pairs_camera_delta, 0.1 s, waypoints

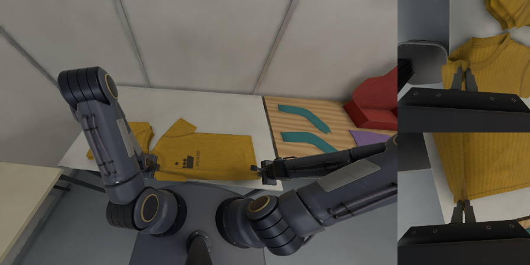R 336 229 726, 2 37 93, 10 -92 37, 5. L -240 204 745, 2 37 93, 10 -92 37, 7. Base. Head 6 56. Camera 795, 0 -56 -83

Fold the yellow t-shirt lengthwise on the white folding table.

R: position x=+0 y=+1 z=+0 rotation rx=+0.0 ry=+0.4 rz=+0.1 grip=-5 | L: position x=+0 y=+1 z=+0 rotation rx=+0.2 ry=-0.1 rz=+0.0 grip=-2 | base forward=+0 left=+0 turn_left=+0.0 | head pan=+0.4 tilt=+0.1
